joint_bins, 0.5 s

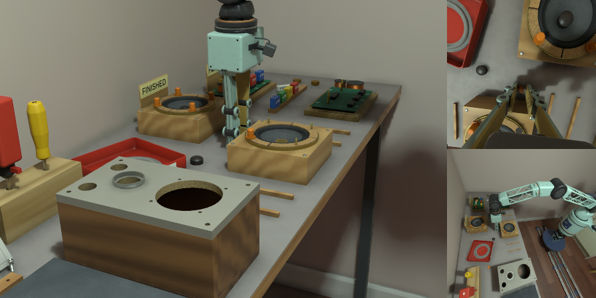R joints 3 71 40 0 68 -2, 1113 -49 874, 0 0 -100, 0 -100 0, 27. Torso joints 143. Camera 614 1003 1316, 42 -83 -38, -90 -45 -2

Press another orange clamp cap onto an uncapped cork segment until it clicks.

128 128 127 128 129 128 13 128
